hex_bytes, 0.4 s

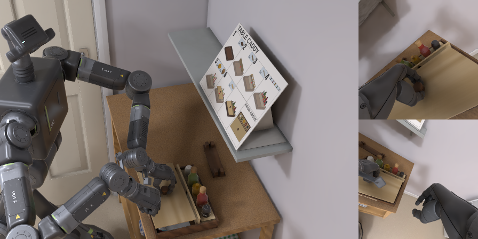R -79 1219 993, -6 100 8, 99 5 11, 3, tips 15 34 124, 16 60 125, 7 44 74, -10 40 66, -21 39 60. L -27 1389 1227, 2 100 0, -95 2 -30, 15, tips 15 -30 124, 24 -58 125, 6 -60 125, -10 -43 56, -22 -42 51. Base. Camera 1468, 1 64 77, 100 -2 0

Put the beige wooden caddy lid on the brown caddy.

800800800800800800F7A8008008008008008008008008008008008008008008008777F98138287FF82AFE87F07F7803800800800800800800800800800800800800800800800
